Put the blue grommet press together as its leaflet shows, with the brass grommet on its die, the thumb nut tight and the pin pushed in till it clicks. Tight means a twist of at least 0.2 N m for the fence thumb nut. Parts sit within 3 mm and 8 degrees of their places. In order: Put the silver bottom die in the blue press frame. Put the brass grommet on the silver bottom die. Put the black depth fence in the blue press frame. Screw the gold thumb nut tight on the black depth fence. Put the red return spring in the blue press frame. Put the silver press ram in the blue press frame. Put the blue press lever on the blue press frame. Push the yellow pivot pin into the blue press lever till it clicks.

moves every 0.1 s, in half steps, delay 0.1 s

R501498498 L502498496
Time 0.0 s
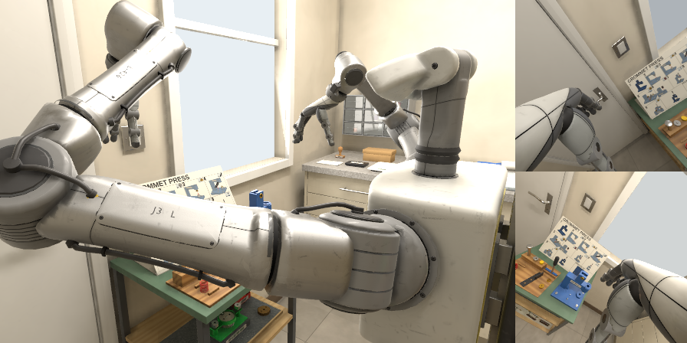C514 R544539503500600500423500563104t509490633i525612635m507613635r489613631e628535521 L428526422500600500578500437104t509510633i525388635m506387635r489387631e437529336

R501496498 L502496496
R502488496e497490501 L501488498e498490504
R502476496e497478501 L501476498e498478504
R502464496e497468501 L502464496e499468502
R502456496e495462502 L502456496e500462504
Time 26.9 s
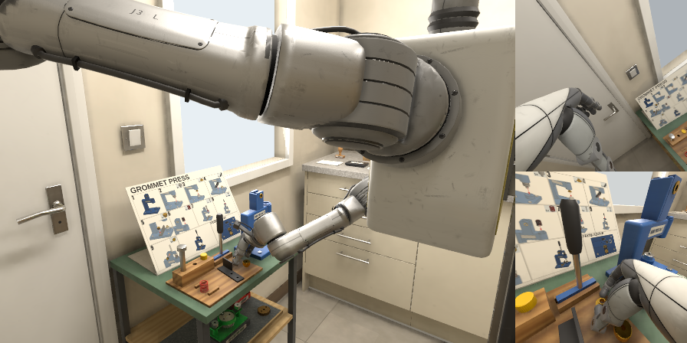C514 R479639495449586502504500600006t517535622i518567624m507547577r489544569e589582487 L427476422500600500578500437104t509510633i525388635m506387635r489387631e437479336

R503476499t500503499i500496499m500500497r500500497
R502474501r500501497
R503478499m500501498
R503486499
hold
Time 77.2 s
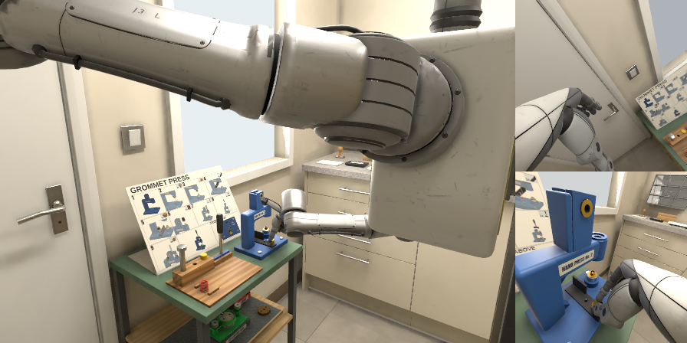C514 R512630519461591515534499594000t517540632i518562634m507548568r489546560e609594470 L428476422500600500578500437104t509510633i525388635m506387635r489387631e437479336

R496516494496542498500t504533483
R496516494498542499500t504533483
R497516496498542499500t504532483
R497516496497542501500t504532483i505466480e437498479
R497516496497542501500t504532483
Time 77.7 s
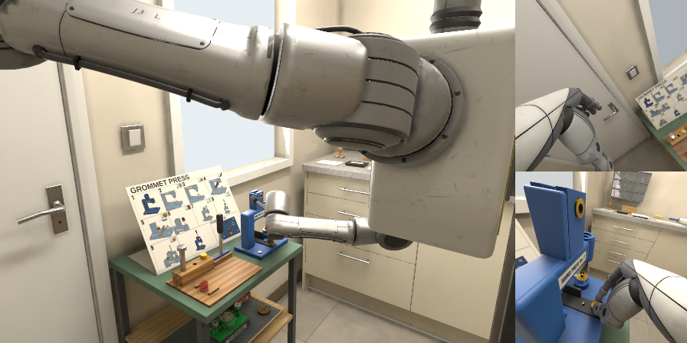C514 R512630519468591527564499577000t517541632i520562634m507548567r489546560e595597463 L428476422500600500578500437104t509510633i525388635m506387635r489387631e437479336

R496516498498540499500t504532483
R499516497496534498500t504532483
R499516497496526498500t504532483
Rt504532483
Rt504532483
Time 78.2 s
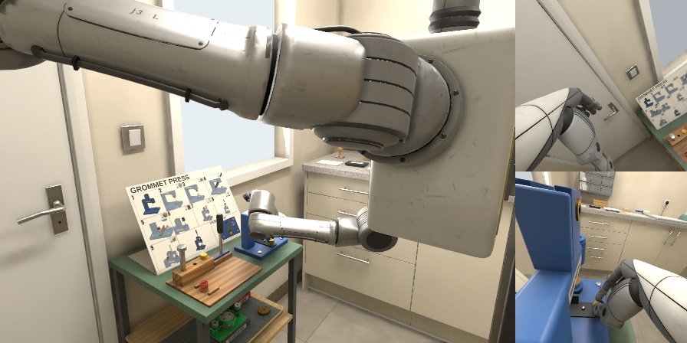C514 R511630519477591535584500555000t517541632i520563635m507548567r489546560e583595459 L427476422500600500578500437104t509510633i525388635m506387635r489387631e437479336

R504516495497504501500t504532483
Rt504532483
Rt504532483
R504516495496502498500t503531485i504466480
Rt501522491i502474487m500500503r500499503
Rt499502499i499494496m500499506r500499506
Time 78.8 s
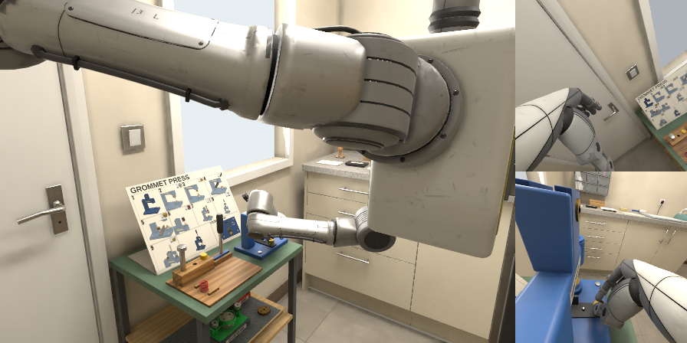C514 R511630519478591536585500553000t517541632i520563635m507548567r489546560e582595459 L427476422500600500578500437104t509510633i525388635m506387635r489387631e437479336

Rt498486502i497510500m500497509r500498510
R504516497t497484503i496512501m500499509r500498508
Rt497481503i496513502m500501507
Rt496479504i496514503m500500502
Rt499494501i495515503m500500501
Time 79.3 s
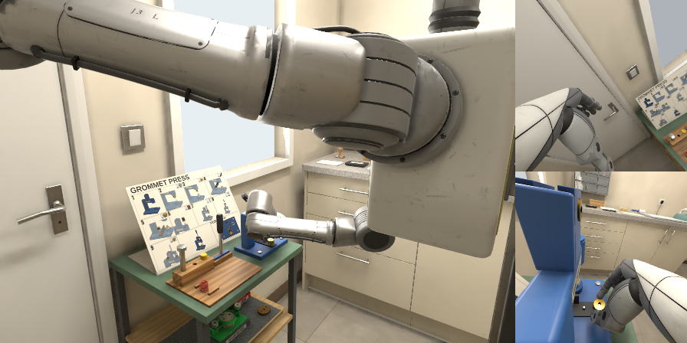C514 R511630519478591536585500553015t515526634i519567633m507547580r489543571e581595458 L427476422500600500578500437104t509510633i525388635m506387635r489387631e437479336

Rt501502500i495516503
R510512498496496500500t501505499i494517502
R512508499496488500500i494518502
R510504502498478499500i496512501
R505496503500470500500i501494499
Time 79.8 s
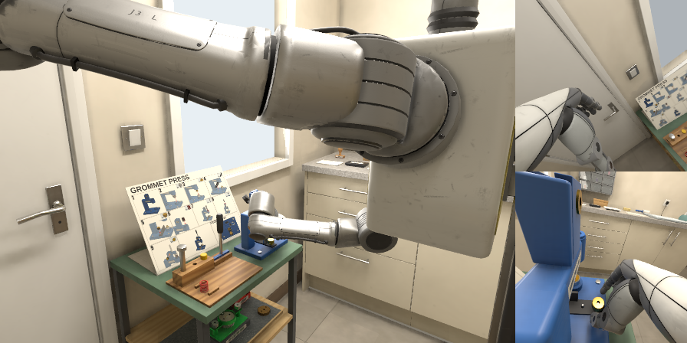C514 R511631519476591533581500558024t515526634i514585636m507547580r489543571e583596458 L427476422500600500578500437104t509510633i525388635m506387635r489387631e437479336

R504498500499466502500i502490499e547502522
R504498500499466502500i502491499
R504498502500464500500
R505500504500464500500
R505500503499464502500
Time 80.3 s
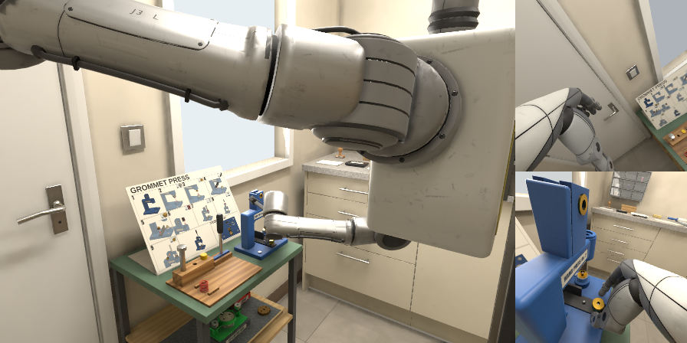C514 R511631519468591524559500580019t515526634i516576635m507546580r489543571e595597463 L427476422500600500578500437104t509510633i525388635m506387635r489387631e437479336

R505498503499466502500e549490528
R504498502501466503500
R504498502500464500500
R505498504500464500500
R503498504499464502500
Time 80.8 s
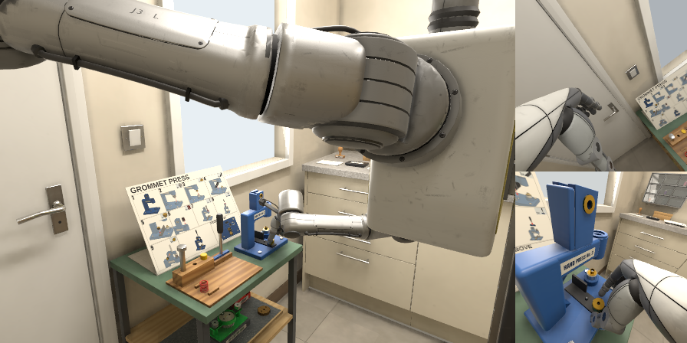C514 R512631519462592513531500595019t515526634i516576635m507546580r489543571e608594470 L427476422500600500578500437104t509510633i525388635m506387635r489387631e437479336

R504500502499464502500e541480535
R504498502500464500500
R503496504499466502500
R503498504499466502500
R503498504499466502500
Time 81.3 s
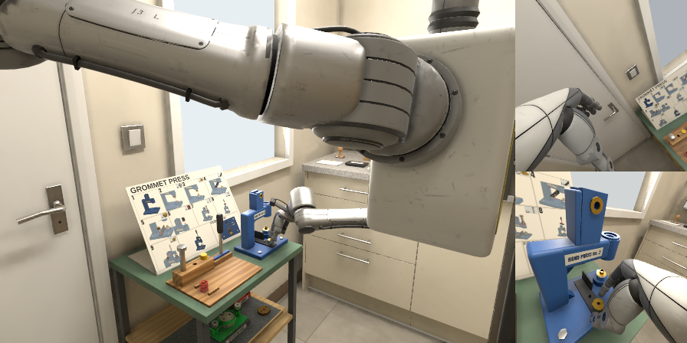C514 R512631519460591500499500600019t515526634i516576635m507546580r489543571e619589478 L427476422500600500578500437104t509510633i525388635m506387635r489387631e437479336

R503498504500466500500e528468540
R503498504500472500500
R501496503499482502500
R500496500499492502500
hold
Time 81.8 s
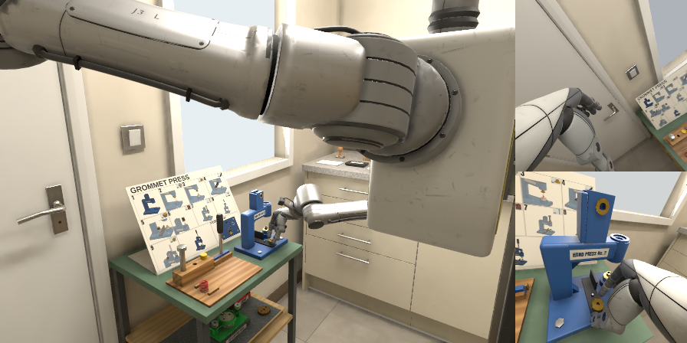C514 R512631520461591490475500597019t515526634i516576635m507546580r489543571e626583486 L427476422500600500578500437104t509510633i525388635m506387635r489387631e437479336

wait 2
Rt501503500i500496500
hold
Ri500496500
Rt501503500i500496500
Ri500496500
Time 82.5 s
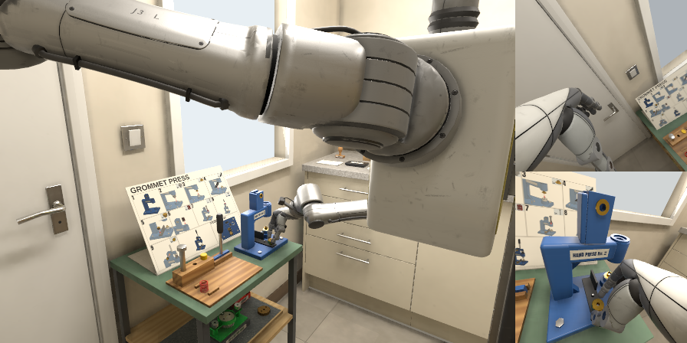C514 R512631520461591490475500597013t515530634i517571635m507546580r489543571e626583486 L427476422500600500578500437104t509510633i525388635m506387635r489387631e437479336

Rt500503500i500496500
Rt501503501i499500500
Rt500499500i500499499
R501500498500504500500t501514496i502483495m500501499r500500499
R501504498500512500500t503530488i506469487m500500497r500500497
R502506496500520500500t505540481i508461480m500500496
R503510495500526500500t504535485i507468484r500500497
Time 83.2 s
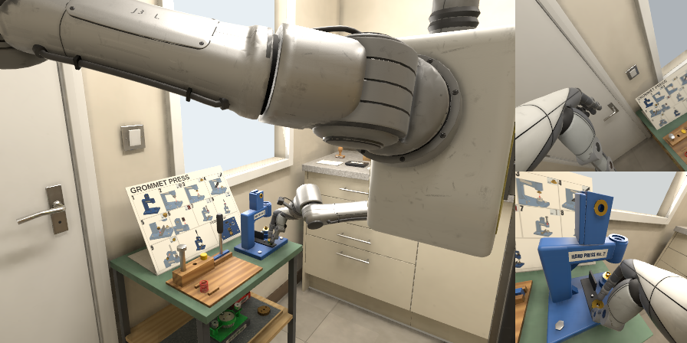C514 R512630520460591492481500598000t517539632i517561633m507547578r489543569e625584485 L428475422500600500578500437104t509510633i525388635m506387635r489387631e437479336

R503514495500530500500t503528487i506472485m500500497r500500497e469528468
R501516494500534500500t503528486i506471484m500500497r500500497e464528468
R499516493499534497500t503529486i506470484m500500497r500501497
R499516493499532497500t503530485i505469483m500500497r500501497
R501516494498526499500t503531484i505468482m500500497r500501497
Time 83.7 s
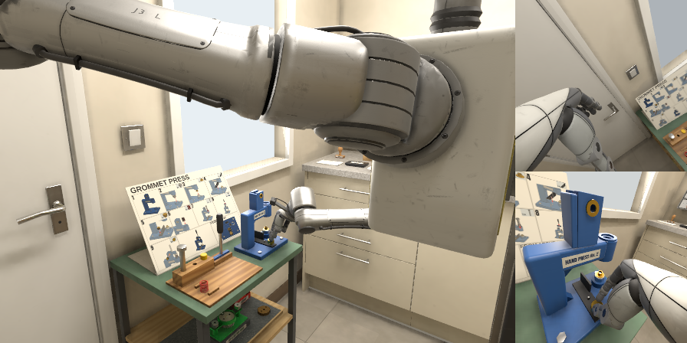C514 R512630520459591504507499600000t517540632i519562634m507547573r489544564e619590477 L428476422500600500578500437104t509510633i525388635m506387635r489387631e437479336

R500516496498518499500t503531484i505467481m500500497
Rt503531484m500501497r500501498
R499516497t503531484
R499516497498504499500t503531484m500501498r500501499
Rt503531484r500501499
Rt503531484
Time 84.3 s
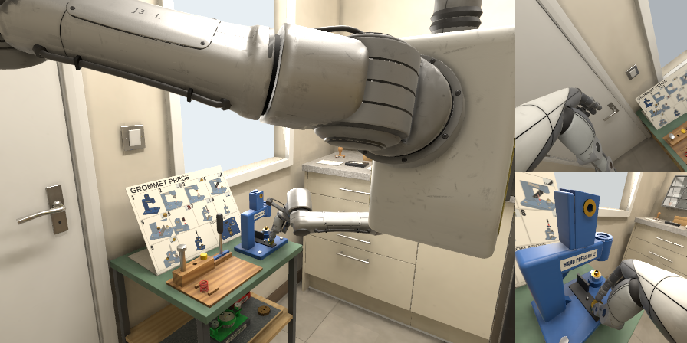C514 R512630519459591508517499599000t517540632i520562634m507548568r489546561e615592474 L428476422500600500578500437104t509510633i525388635m506387635r489387631e437479336

R499516497498508499500t503531484
R499516497498514499500t503531484
R498516495498522499500t503531484
R498516495498530499500t503531484
R500516496496532498500t503530484
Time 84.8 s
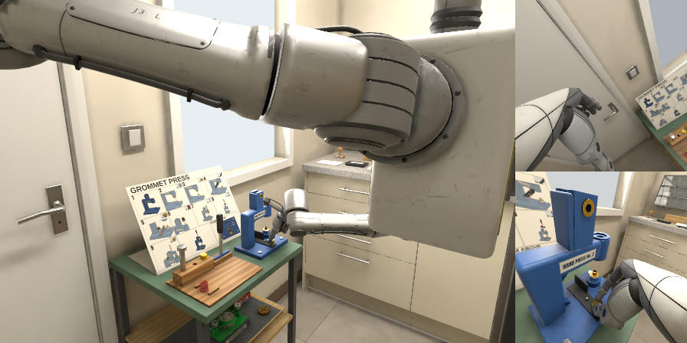C514 R512630519460591512526499596000t517540632i520562635m507548568r489546560e613594472 L428476422500600500578500437104t509510633i525388635m506387635r489387631e437479336

R500516496496530498500t503530484i504466480e457508480
R502516496499526497500t503530485
R502516496499518497500t503530485
R504516497496510498500t503530485
Rt503530485
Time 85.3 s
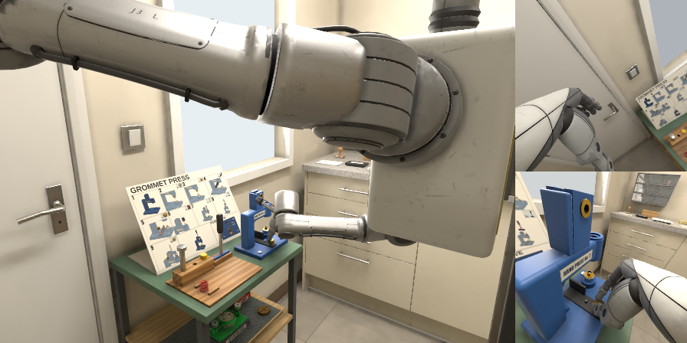C514 R511630519463591519544499590000t517541631i520563635m507548568r489546560e604596467 L427476422500600500578500437104t509510633i525388635m506387635r489387631e437479336

Rt503530485
Rt503530485
Rt503529486i504467480
Rt501520492i502475487m500500503r500499502
Rt499500500i499495497m500499506r500499506
Rt497486503i496512501m500499511r500498510
Rt497483503i496514501m500499508r500498509
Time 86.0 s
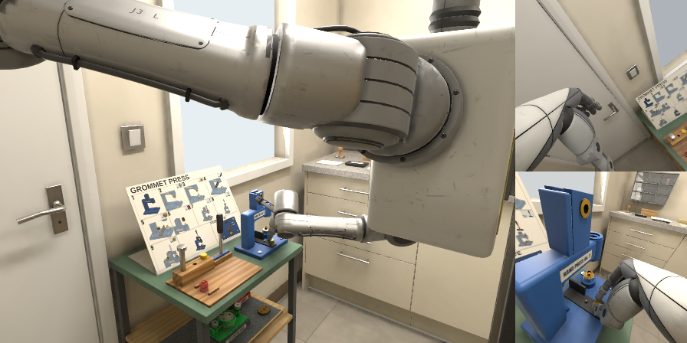C514 R511630519463591519545500589000t517541631i520563634m507547572r489545564e604596467 L427476422500600500578500437104t509510633i525388635m506387635r489387631e437479336

Rt497481503i496516502m500500506r500499505
Rt496478503
Rt496476504i500501500
R505514494t495474504
R508500493t495473504i500497500
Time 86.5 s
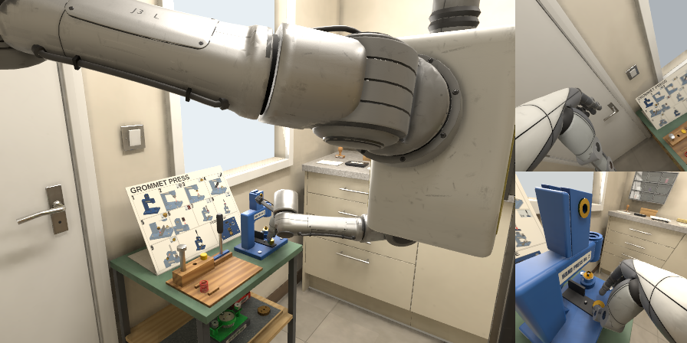C514 R512630520463591519546500589010t516536631i516578636m507547580r489544571e604596467 L427476422500600500578500437104t509510633i525388635m506387635r489387631e437479336

R506478492t498487501
R496458476503492504500t501507500
R482458454503482508500t502512500
R465472433503474508500e504502495
R452490418502472510500t501505499e496504489
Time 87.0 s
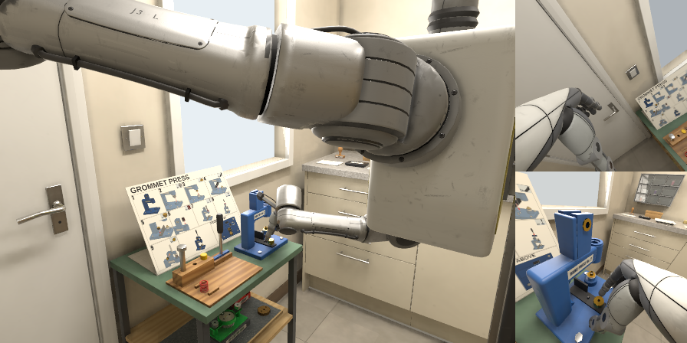C514 R509624512459590516538501592024t514522635i516576636m507547580r489544571e605596465 L427476422500600500578500437104t509510633i525388635m506387635r489387631e437479336

R442502413502474510500e483506481
R436508415500478509500e471508477
R435508416501482507500e463506476
R435508416501482507500e459506474
R436506415501482507500e459504474
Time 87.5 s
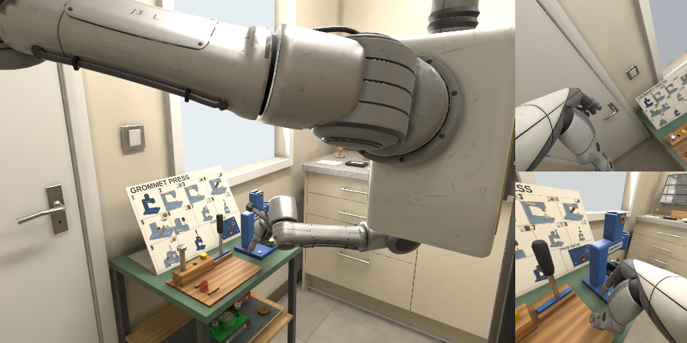C514 R492625489450586509518500598020t514525634i516576636m507547580r489544571e600598460 L427476422500600500578500437104t509510633i525388635m506387635r489387631e437479336

R442506413501482507500e460498492
R442506411499482506500e458492505
R443506414499482506500e456494495
R442508417499484506500e455496479
R440508421499486506500e452496471
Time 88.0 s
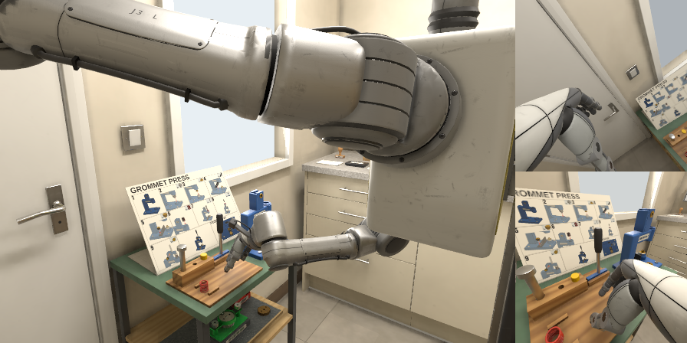C514 R476627466445584502503500600020t514525634i516576636m507547580r489544571e589598457 L427476422500600500578500437104t509510633i525388635m506387635r489387631e437479336

R451506439500488504500e457496478
R466504460500492504500e469496485
R484502482
hold
R503498499
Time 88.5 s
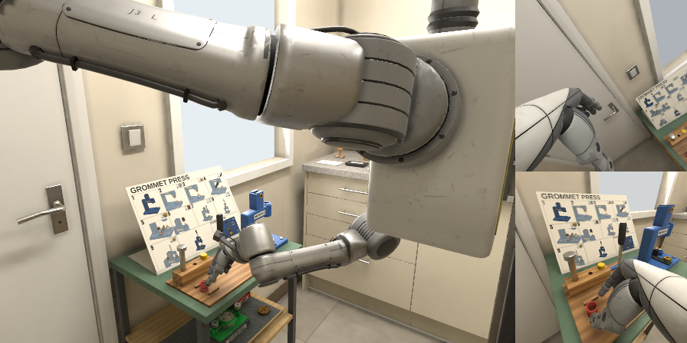C514 R465628454442582498496499600020t514525634i516576636m507547580r489544571e580597451 L427476422500600500578500437104t509510633i525388635m506387635r489387631e437479336

hold
R502500501
R496510500
R489520499
R488522501
